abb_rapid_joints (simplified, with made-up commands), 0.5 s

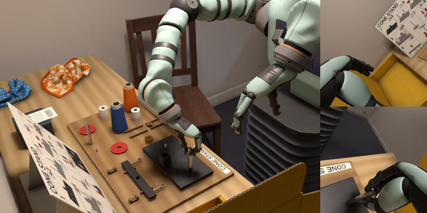R joints 112 23 -125 65 -19 63 60, 503 23 106, 0 0 -100, -49 87 0, 6, tips 12 29 104, 20 48 104, 5 47 104. L joints 90 84 -52 113 113 -101 83, 500 269 359, 0 0 -100, -100 0 0, 81, tips 13 10 103, 18 -89 104, 3 -90 105. Torso joints 240. Base. Camera 892 671 747, -36 -76 -54, -88 46 -6
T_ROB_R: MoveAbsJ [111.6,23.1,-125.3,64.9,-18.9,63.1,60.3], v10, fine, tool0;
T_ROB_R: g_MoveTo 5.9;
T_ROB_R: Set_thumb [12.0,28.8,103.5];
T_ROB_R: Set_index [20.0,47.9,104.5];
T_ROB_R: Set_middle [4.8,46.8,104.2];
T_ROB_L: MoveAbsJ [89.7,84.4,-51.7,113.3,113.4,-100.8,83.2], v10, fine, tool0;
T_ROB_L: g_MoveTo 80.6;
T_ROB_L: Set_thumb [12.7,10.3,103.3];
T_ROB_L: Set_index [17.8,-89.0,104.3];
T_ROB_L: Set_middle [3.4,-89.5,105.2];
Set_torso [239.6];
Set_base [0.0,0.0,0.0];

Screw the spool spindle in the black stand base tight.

T_ROB_R: MoveAbsJ [123.3,27.7,-133.7,95.0,13.3,2.3,112.3], v300, fine, tool0;
T_ROB_R: g_MoveTo 0.0;
T_ROB_R: Set_thumb [14.0,38.8,100.5];
T_ROB_R: Set_index [18.7,43.0,102.7];
T_ROB_R: Set_middle [4.9,42.0,102.3];
T_ROB_L: MoveAbsJ [89.6,84.5,-51.7,113.3,113.4,-100.7,83.0], v10, fine, tool0;
Set_base [0.0,0.1,0.0];
